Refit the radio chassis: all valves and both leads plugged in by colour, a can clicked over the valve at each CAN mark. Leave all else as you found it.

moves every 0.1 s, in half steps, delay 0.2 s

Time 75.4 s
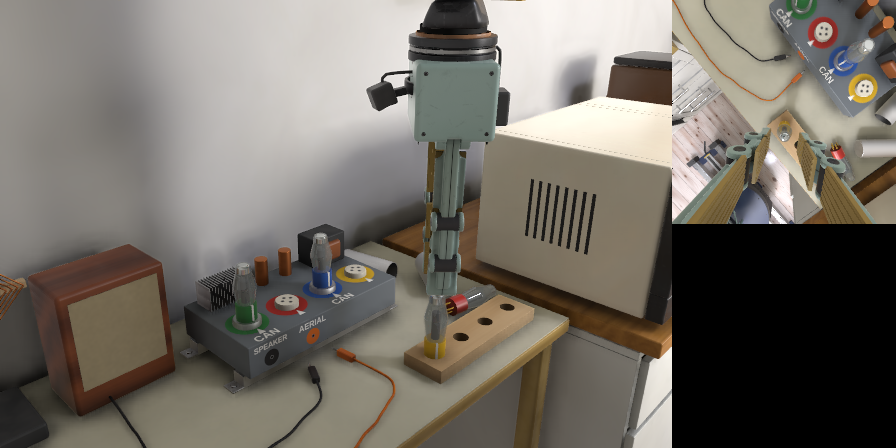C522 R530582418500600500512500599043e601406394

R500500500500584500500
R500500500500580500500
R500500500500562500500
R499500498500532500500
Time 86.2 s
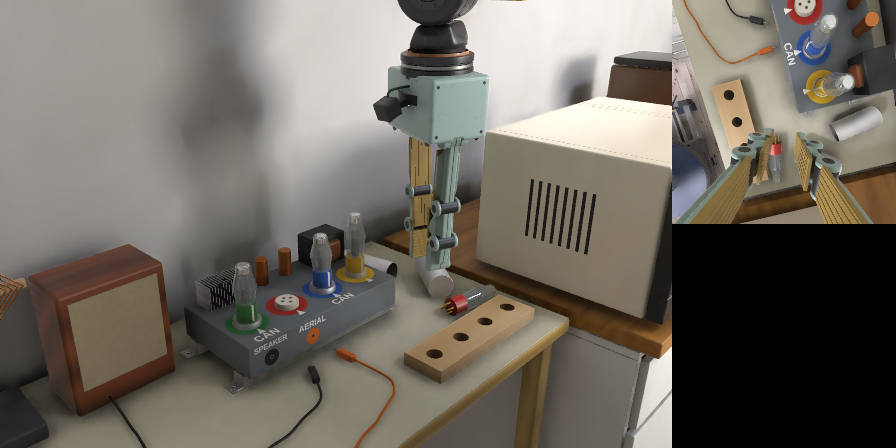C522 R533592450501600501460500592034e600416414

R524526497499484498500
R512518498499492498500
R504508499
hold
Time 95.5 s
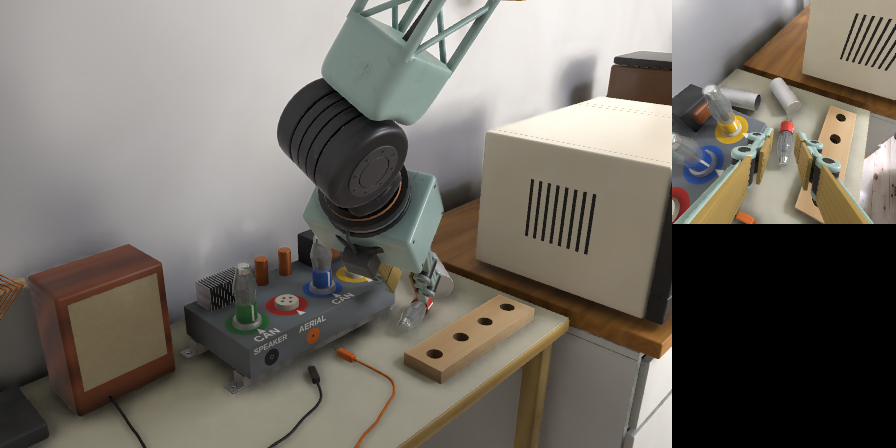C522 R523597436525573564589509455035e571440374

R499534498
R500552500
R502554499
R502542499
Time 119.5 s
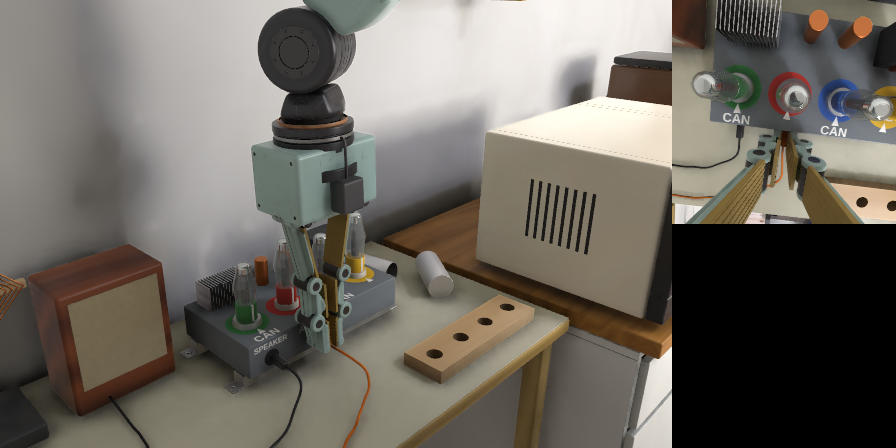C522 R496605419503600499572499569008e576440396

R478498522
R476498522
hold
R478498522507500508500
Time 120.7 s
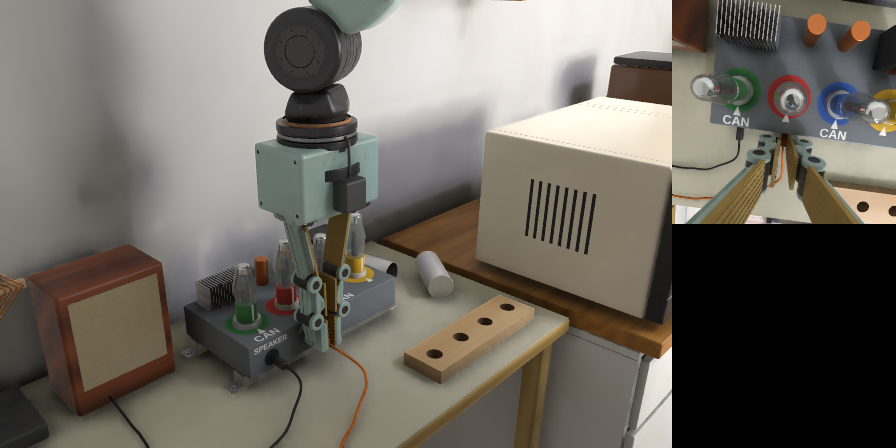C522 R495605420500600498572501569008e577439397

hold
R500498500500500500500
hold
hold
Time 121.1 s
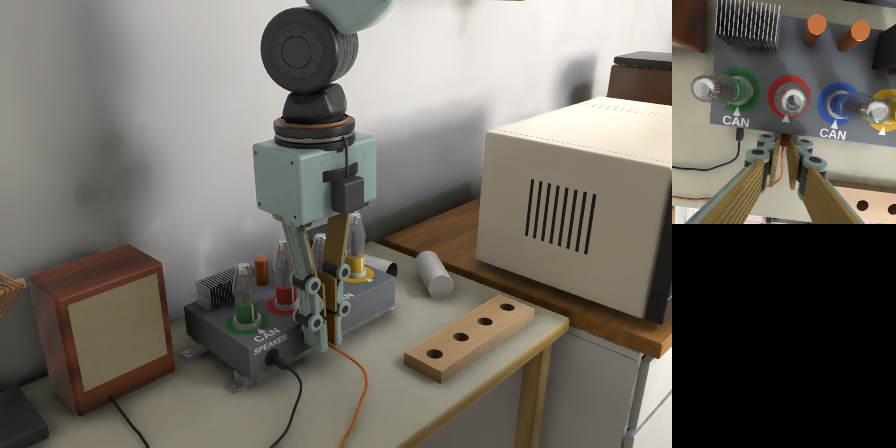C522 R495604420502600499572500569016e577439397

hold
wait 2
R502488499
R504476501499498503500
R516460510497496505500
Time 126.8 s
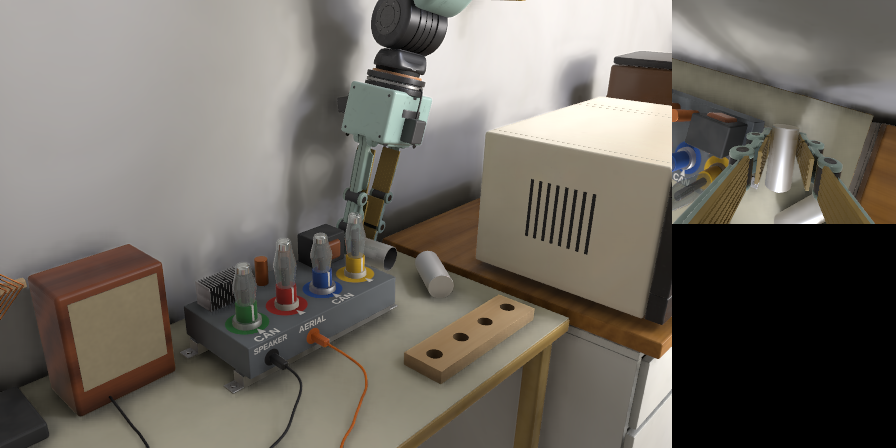C522 R508600483476596487558524578037e599439441

R499442496522522516500
R499440496523522518500
R499438498525520519500
R499438498526520517500
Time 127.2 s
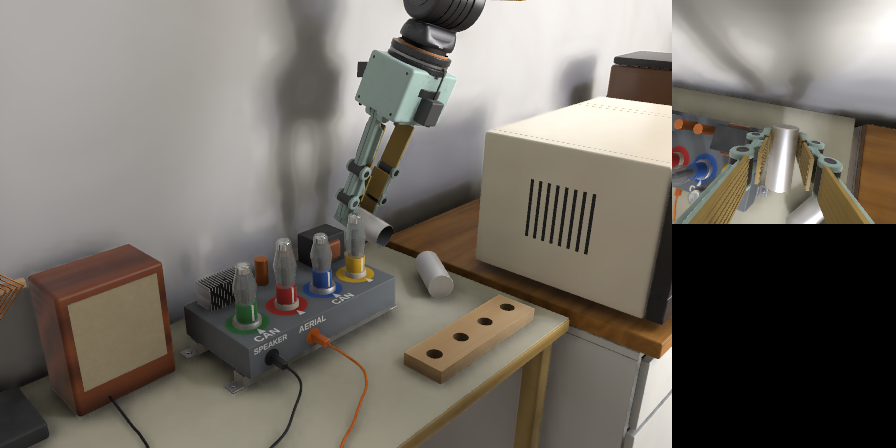C522 R508587482464593506566521572037e605422432

R499438496526518517500
R499440496527518519500
R505442496529518518500
R501442497529516518500
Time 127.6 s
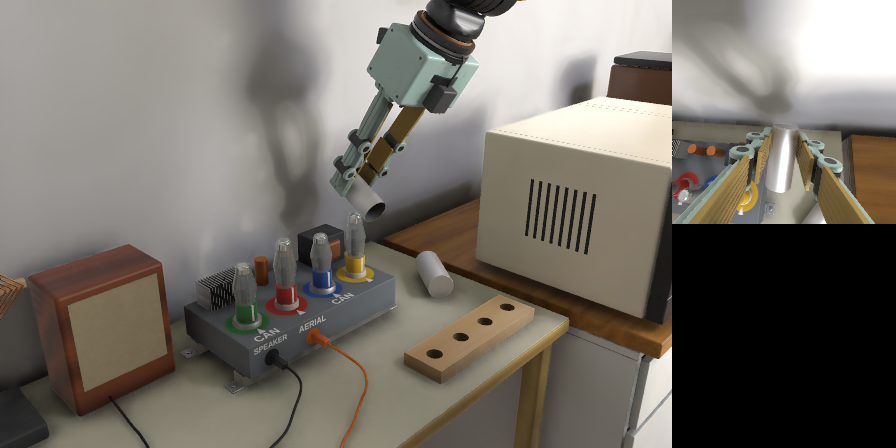C522 R507574482454584528573518566037e609410420

R498448488531516518500
R493456477531514518500
R488474456535514516500
R484488438536510516500
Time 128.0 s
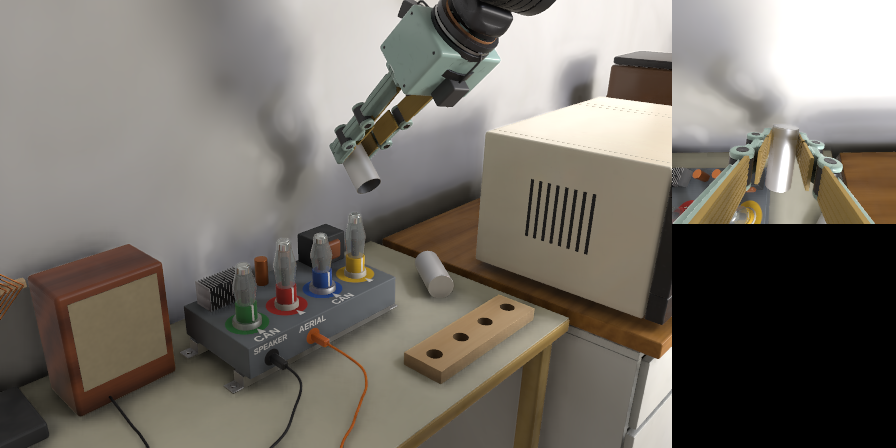C522 R508562481447570548577516561037e610404410

R479498427536508516500
R478502425536506516500
R480504424536506516500
R481504426536506516500
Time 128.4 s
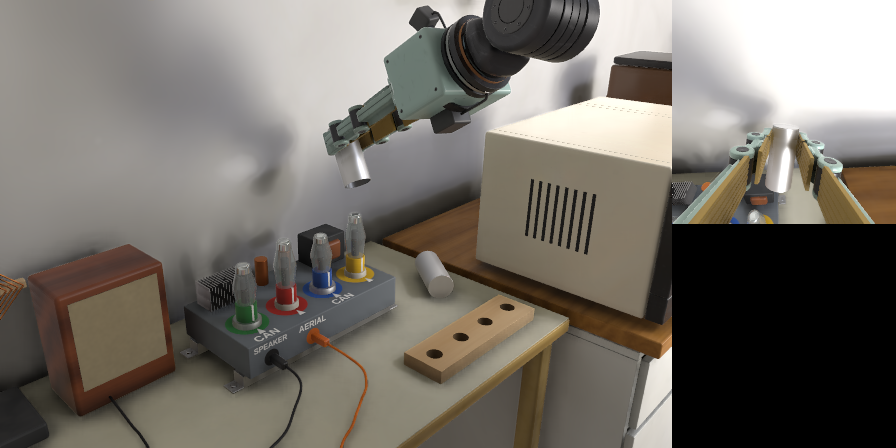C522 R505557470444551566580511559037e600408397

R481508428537506518500
R480514431537506518500
R481520433538506520500
R481526435535506518500
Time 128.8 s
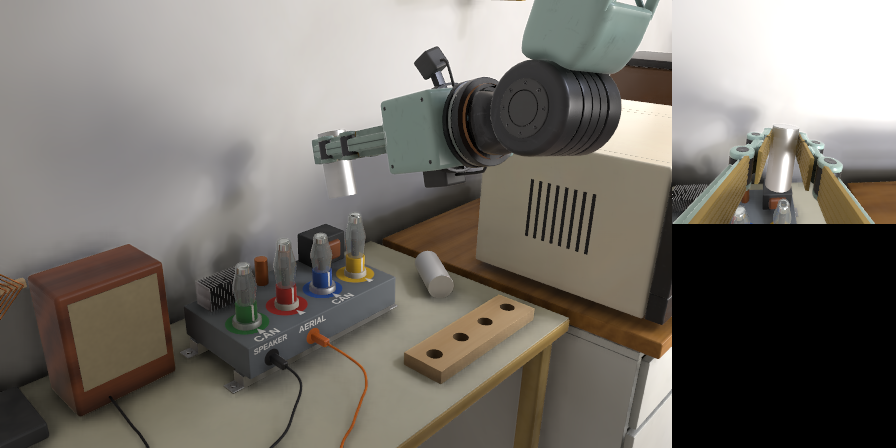C522 R501557455443528577581505558037e585421383

R485528446530504516500
R489528459523502512500
R493524477515500508500
R494520489
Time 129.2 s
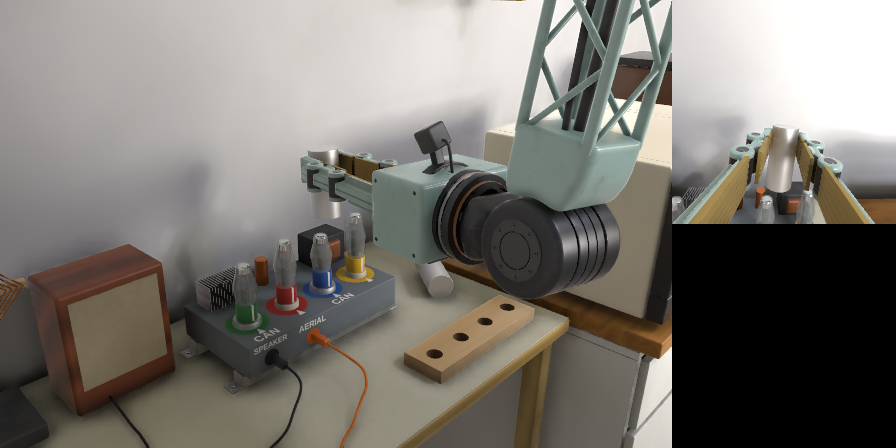C522 R498561442444503583583501556037e570443370

hold
R500504500500498500500
hold
hold
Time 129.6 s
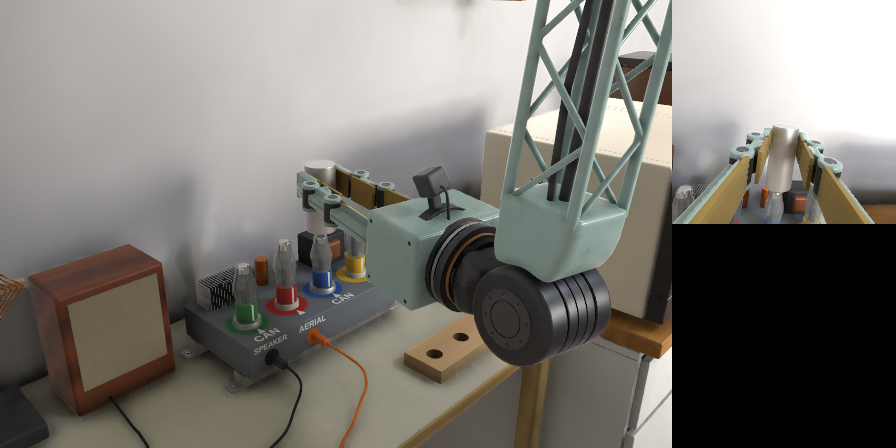C522 R497564439445495583583500555037e565452367

R498514501
R498530501
R498550501
R500562500
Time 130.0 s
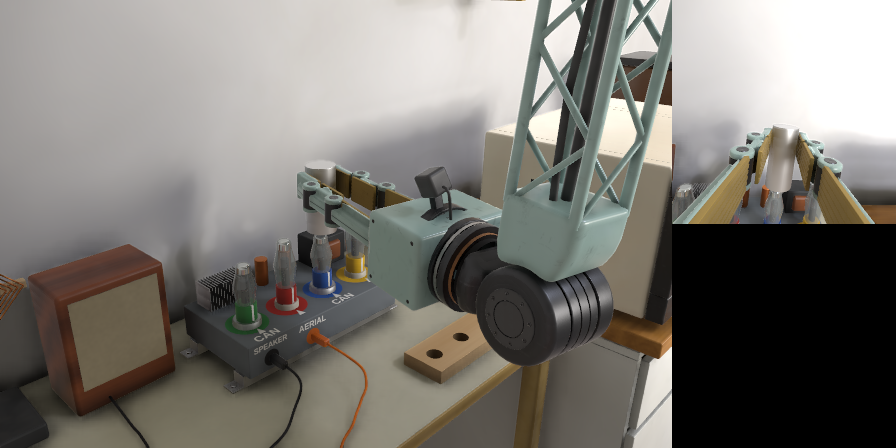C522 R497565439444495583583500556037e565453368

R500568500
R500564500
R500550500500500500500
R500536500
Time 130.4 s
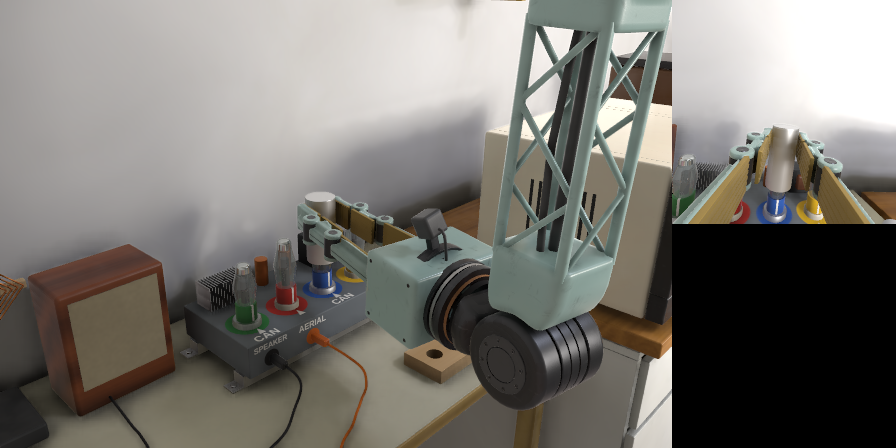C522 R497577439444495583583500556037e560464368

R500524500
R500516500
R500510500
hold
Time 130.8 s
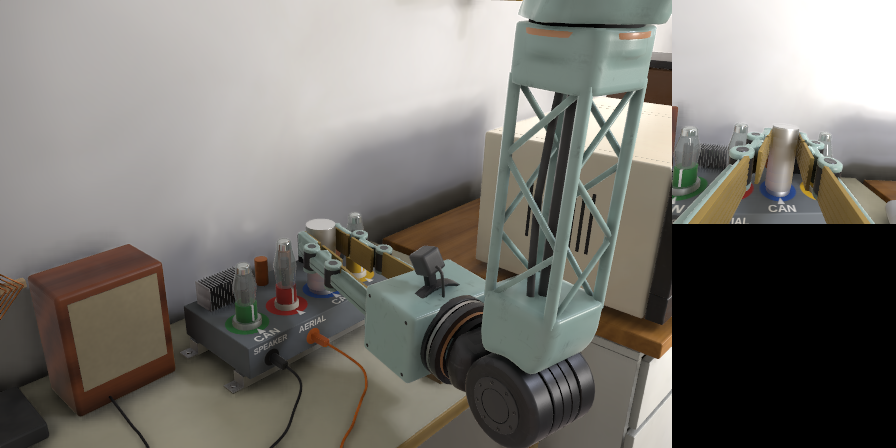C522 R497585439445494583583500555037e558473368

R500502500
R500502500
R500504500
R500510500497500499500
R500518500
R500526500495500497500
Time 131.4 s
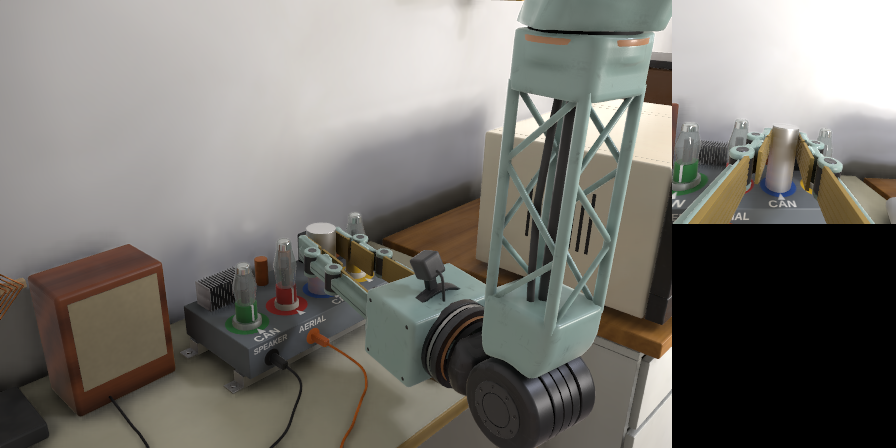C522 R497586439444494583583500556037e557474368

R500532500
R500532500
hold
hold
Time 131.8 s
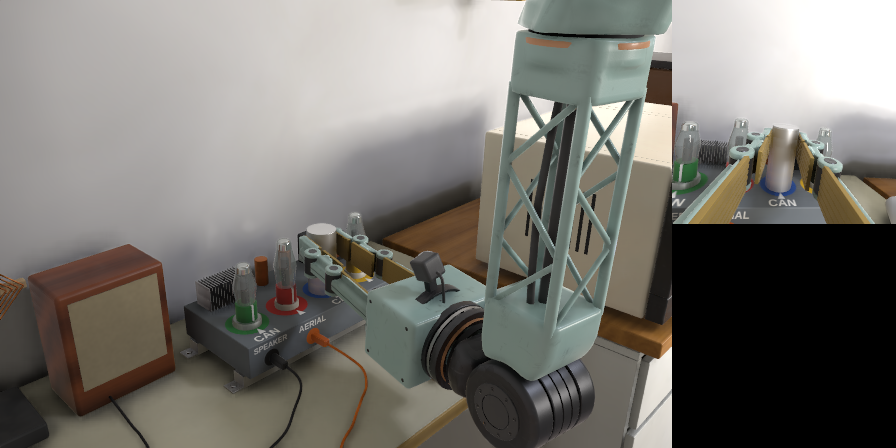C522 R497587439445494583583500555037e557475368

R500524500
R500516500
R500506500497498499500
R500498500
R500496500500500500500
hold
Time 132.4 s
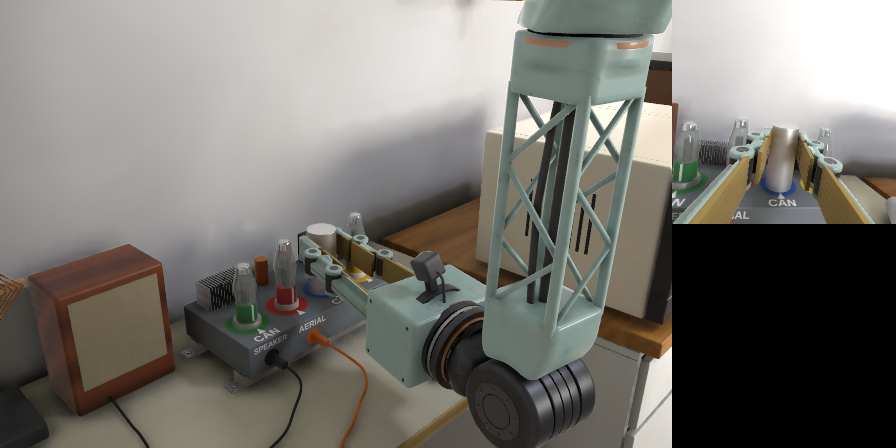C522 R497587439444494583583500556037e557474368

hold
R499496498500500500515
hold
hold
hold
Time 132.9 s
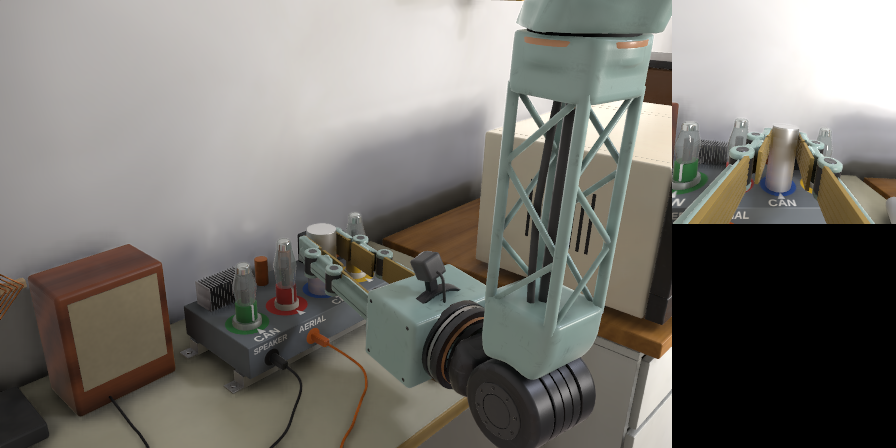C522 R497587439444494583583500556037e557474368

hold
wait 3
R506500492
R512496484
R520490471
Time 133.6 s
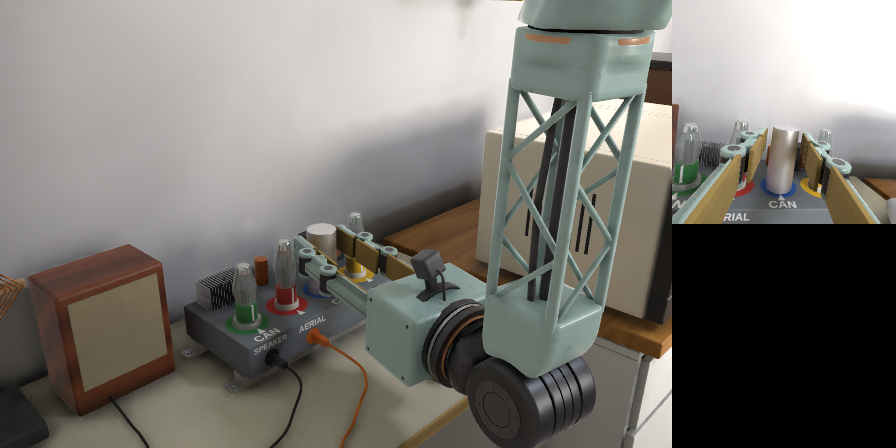C522 R497586439444494583583500556053e557474368

R526482464
R527466466498502501500
R525452479496504499503
R532448509491508497500
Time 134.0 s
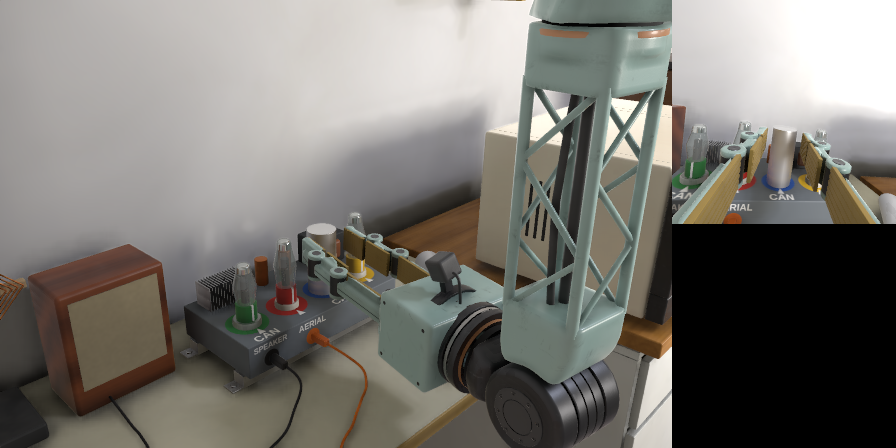C522 R501584434444495583583500556053e558471364

R541454535486512494500
R552472559479516492500
R565490572474518490500
R571500578469520489500
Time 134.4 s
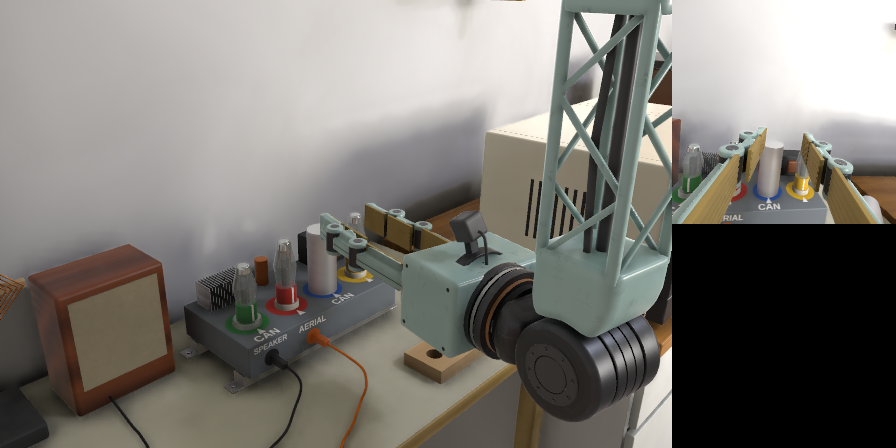C522 R508575434447501585585502553056e563456362

R574500579469522487500
R574500579468522485500
R571502578466522486500
R565514572467522488500
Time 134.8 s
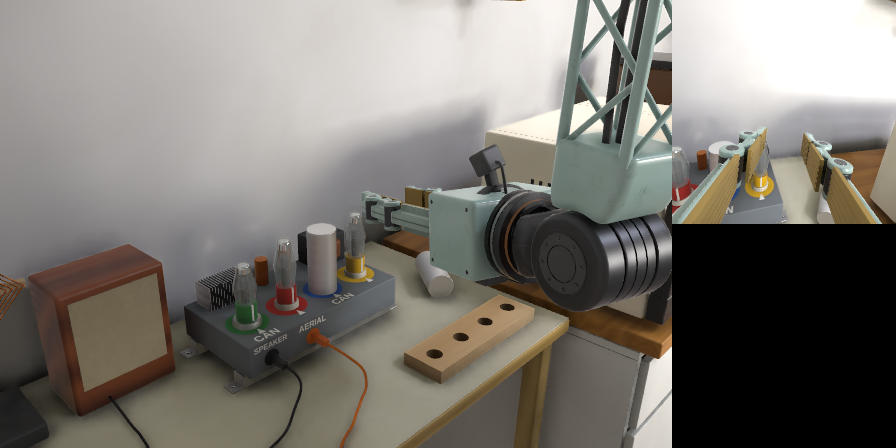C522 R522574449458521589591505542056e572439373

R552530559467522488500
R535556539469522487500
R522574522469522487500
R509586508471518488500
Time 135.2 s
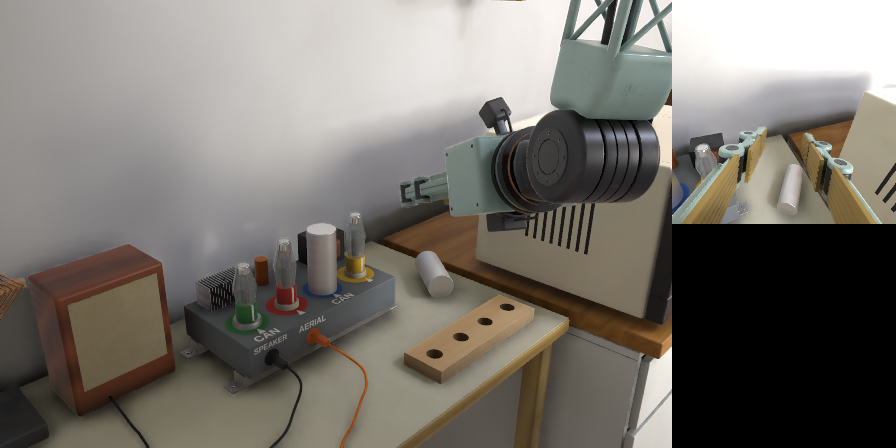C522 R535577464474543586596505527056e583425385

R503580501476514491500
R499560498481510493500
R500538500
R502514499
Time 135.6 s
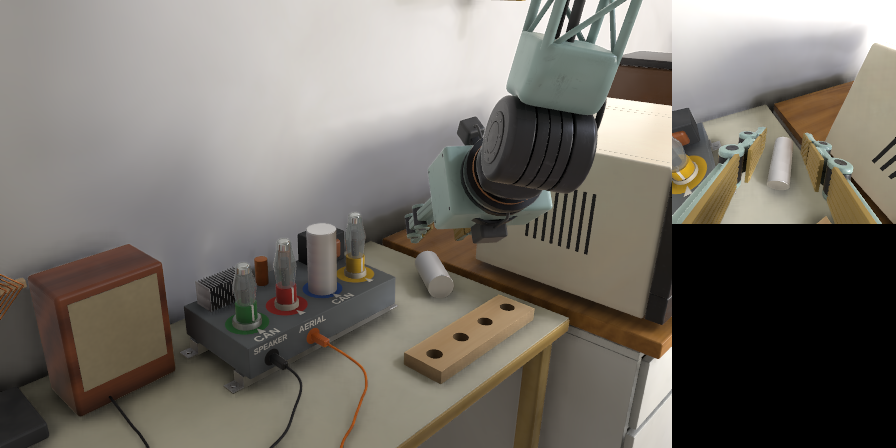C522 R538593467489560579599501514056e581429391

hold
hold
R500500500498500501500
hold
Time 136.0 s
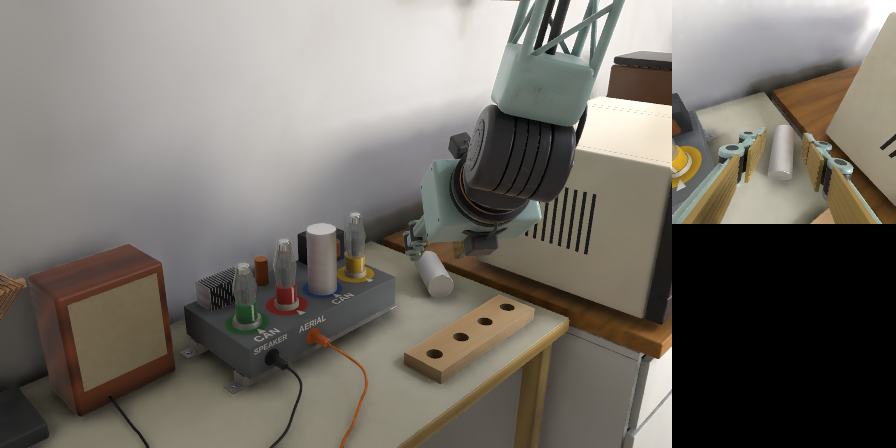C522 R538598467491564577599500511056e580431392

R500502500
R501514502
R501532502
R501548502
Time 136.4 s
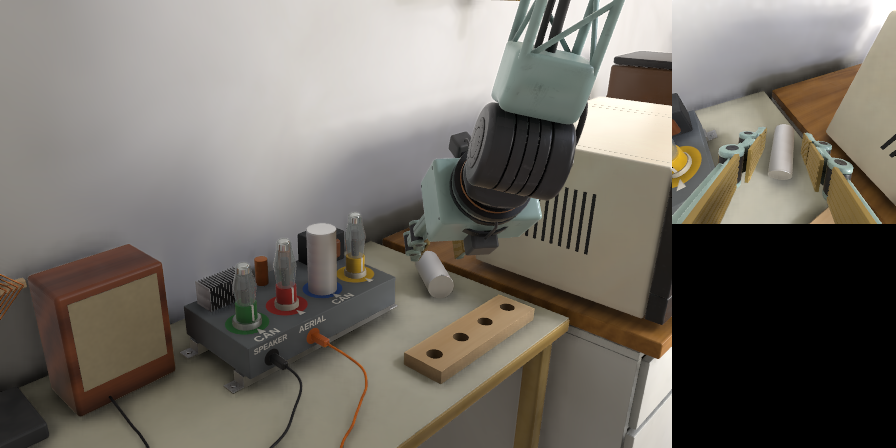C522 R538598466491564576599500511056e580431393

R500554500
R500542500
R500526500
R501510497
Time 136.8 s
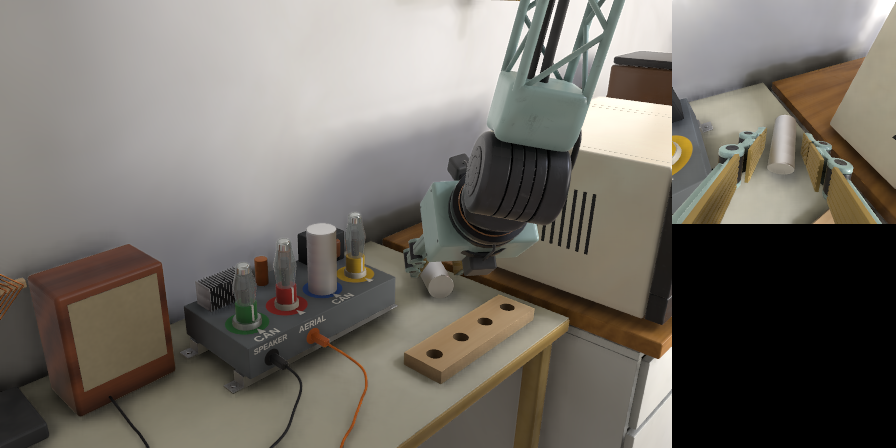C522 R538606467492564576599500511056e576438394

hold
hold
R500500500500500500475
hold
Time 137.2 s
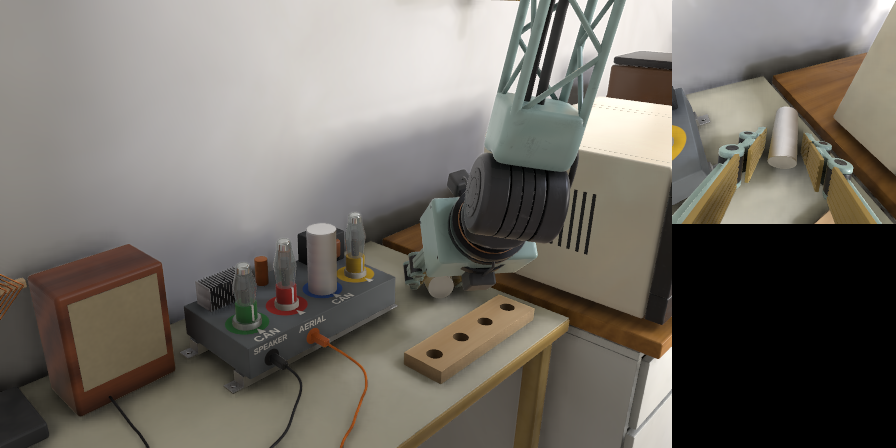C522 R538610467491564576599500511056e575442394

hold
hold
hold
hold
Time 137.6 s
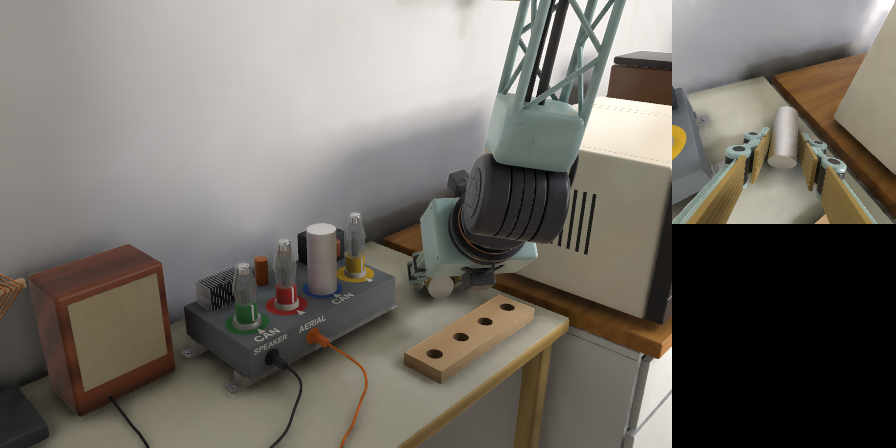C522 R538610467491564576599500511039e575442394

R500500500500500500492
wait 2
R500490500
R500478500498500501500
R497460497495500504500
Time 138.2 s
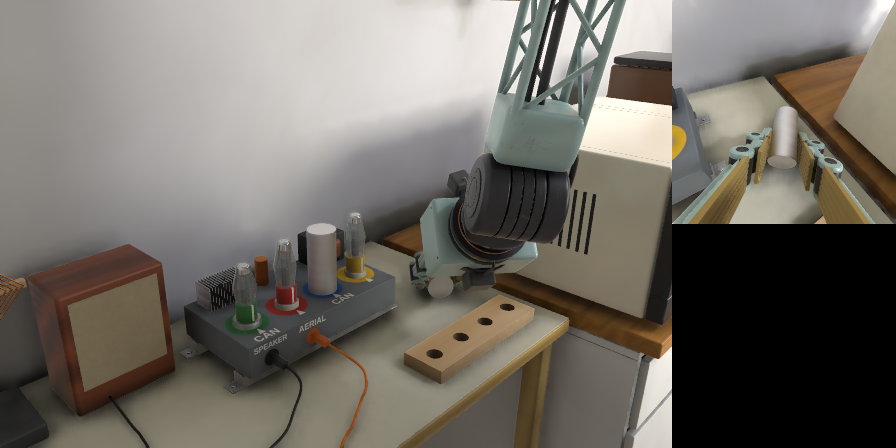C522 R538610467491564576599500511038e575442394

R490446495492502509500
R484436490486506515500
R479434486479508521500
R476434484474508525500
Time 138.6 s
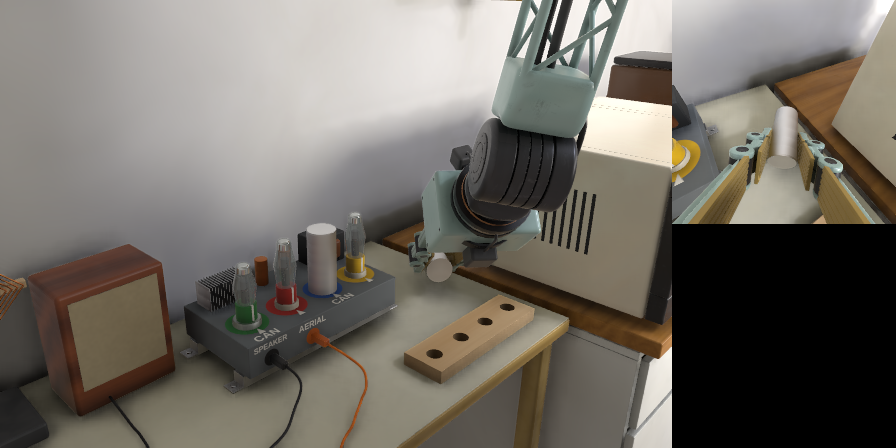C522 R537601466489566574599505510038e579434394

R474434483473508527500
R474434483473508527500
R473434481471510528500
R473432481471510528500
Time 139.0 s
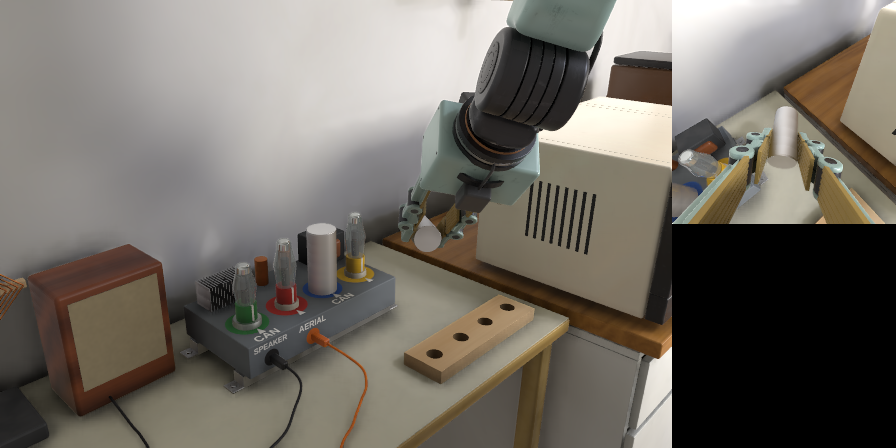C522 R532588462480575564597524502038e591417395

R473432481471510528500
R473432481471510528500
R473434481471510526500
R471434482468510525500
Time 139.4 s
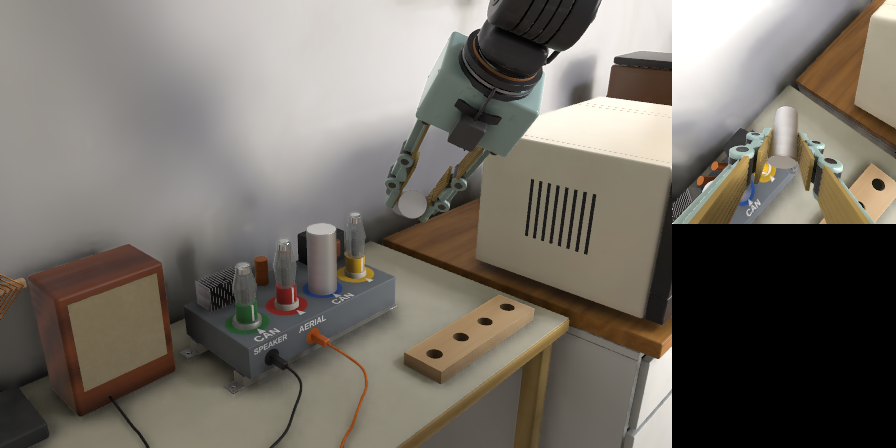C522 R526574458469580551590542488038e604403396

R469436482468510525500
R466444479467508523500
R460456473466506519500
R450470468466506517500
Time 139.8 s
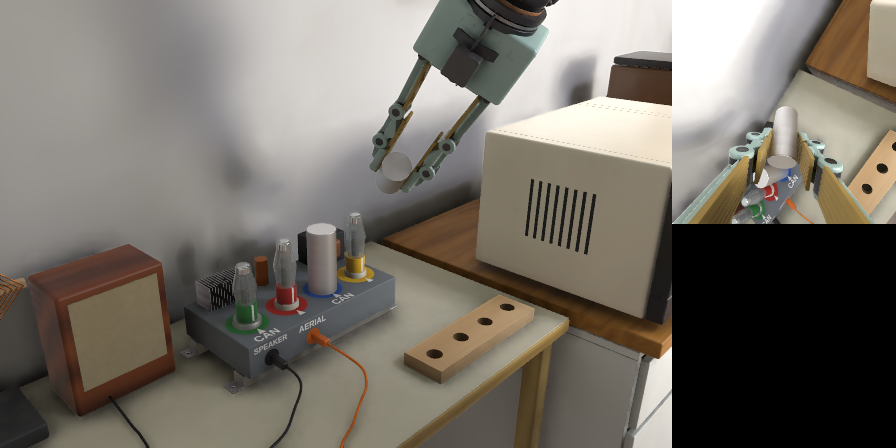C522 R521561454459583537580553471038e616393397

R440482464463506516500
R433490460462504512500
R432494459461502508500
R427488462461502508500
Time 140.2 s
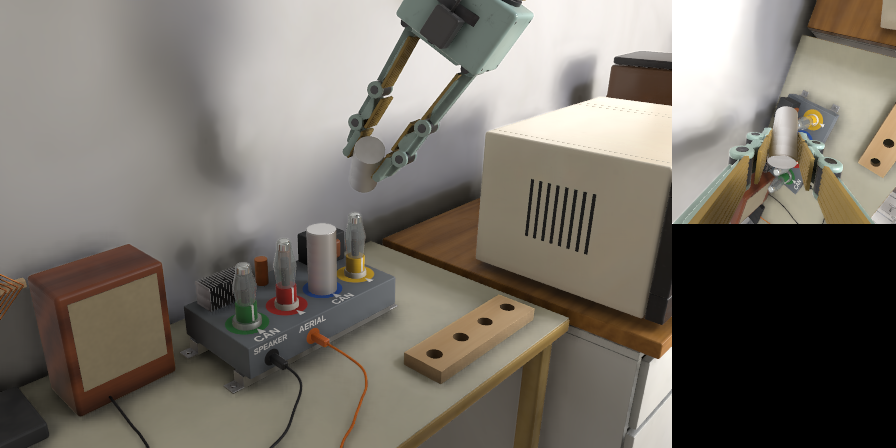C522 R511556447450585519572552454038e619391400

R435498460460502506500
R432500459460502506500
R436502457459500503500
R436510457458498501500
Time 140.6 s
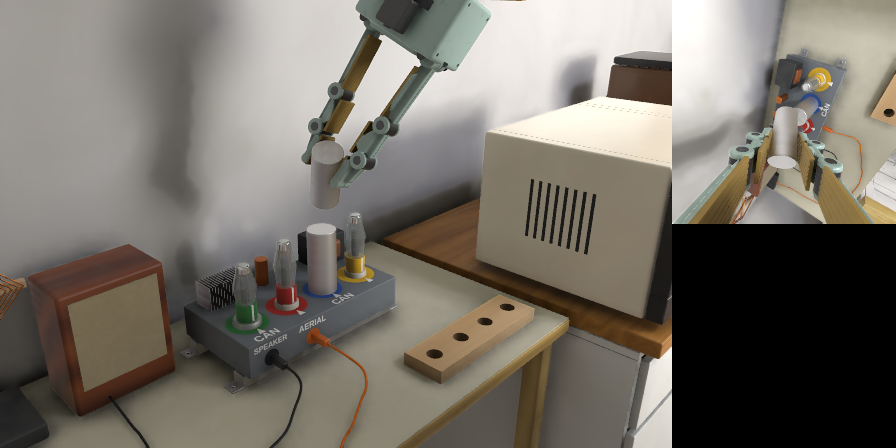C522 R498556439448585498569540439038e615396404

R439512459458498499500
R436516457460500498500
R439518461461500496500
R449520464467500496500
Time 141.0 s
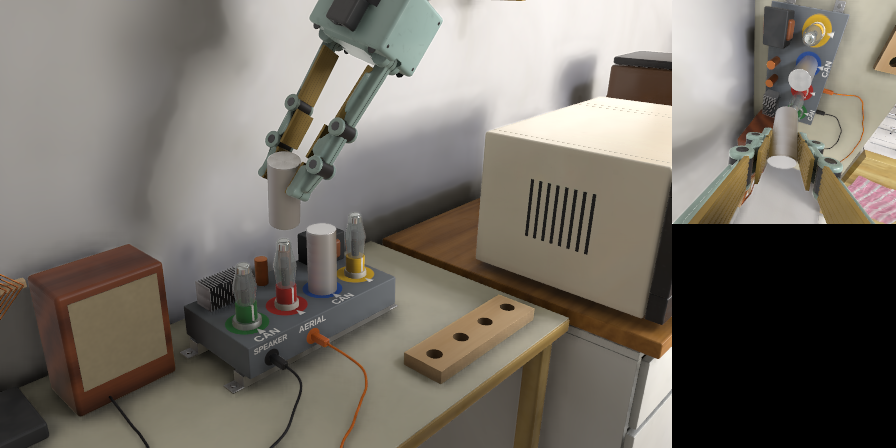C522 R485557430450583475569520431038e607407411

R458522473472500496500
R473520481481500500500
R485518492489500499500
hold
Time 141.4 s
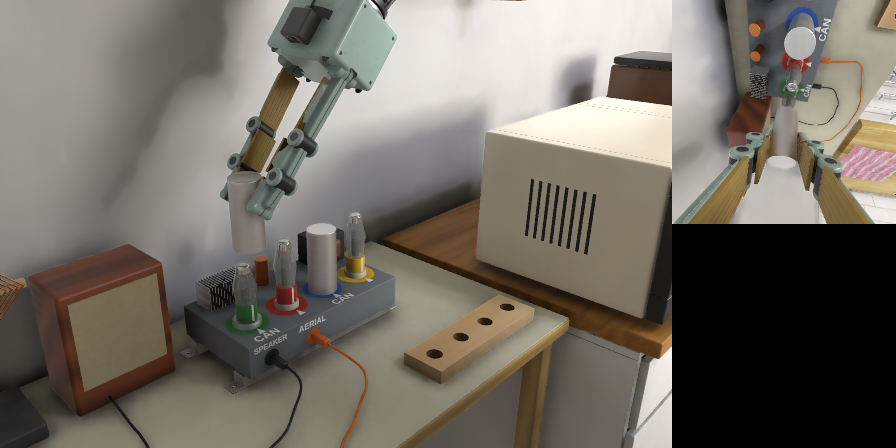C522 R475561423454578458570502428038e597420416

R498504501
hold
hold
hold
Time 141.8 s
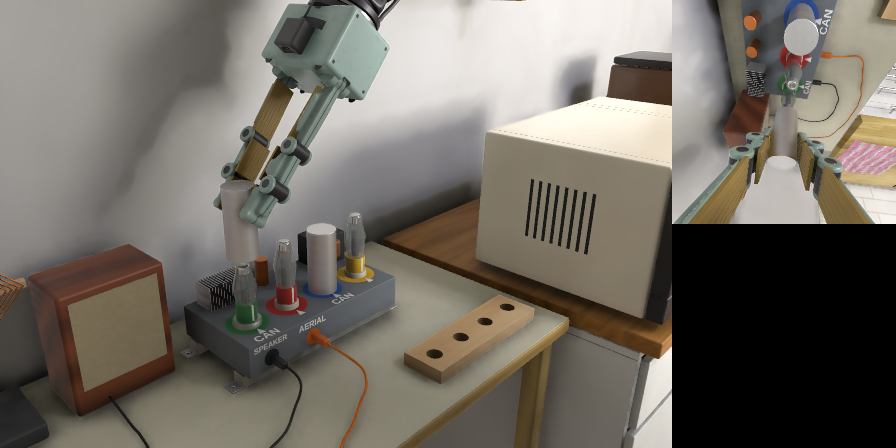C522 R474563423454577455570500428038e595424418

R500514500
R500530500
R497550499
R500560500
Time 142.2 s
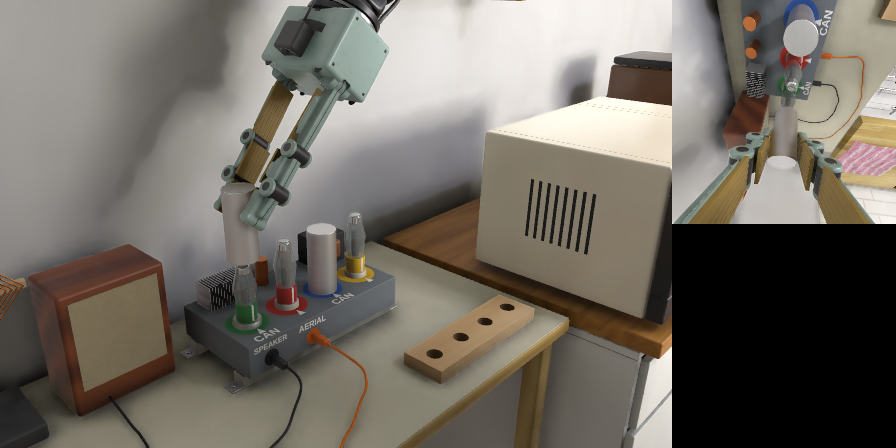C522 R474564423454577455570500428038e595425418

R500568500
R500566500
R500552500
R500538500500502500500
